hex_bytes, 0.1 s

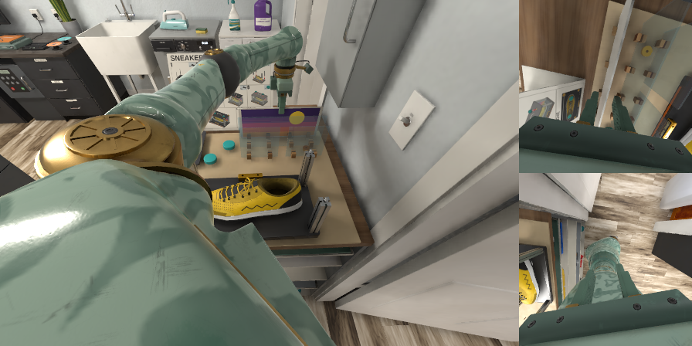R 243 225 -66, 0 100 -1, 39 0 -92, 38. L 81 406 670, 0 100 0, 4 0 -100, 26. Base. Head 57 49. Camera 1412, 0 76 65, 100 0 0

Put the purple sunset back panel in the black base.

800800800800800800A7E8017FD86D800800800C3D800800800800800
